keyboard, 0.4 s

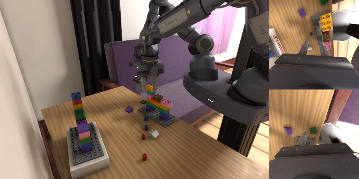R 36 386 815, 0 100 0, 59 0 81, 50. L 62 292 639, 0 100 0, 95 0 30, 41. Base. Camera 455, -1 42 91, 100 1 0

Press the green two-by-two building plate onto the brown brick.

R> d6 f17 s9 L> a19 f53 s87 e32 x8
